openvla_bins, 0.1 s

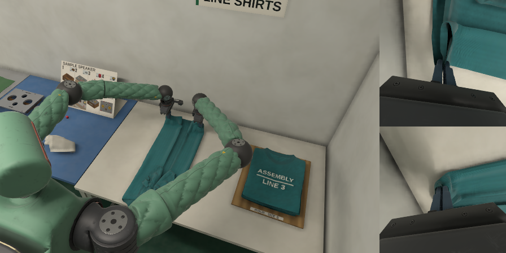R 66 -14 1691, 5 60 80, -33 76 -55, 3. L -130 -66 1743, 4 59 80, -34 77 -55, 5. Base. Camera 2059, 0 -70 -72

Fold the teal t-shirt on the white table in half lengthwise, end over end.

126 127 118 130 128 128 0 125 127 118 128 129 127 8 128 128 128
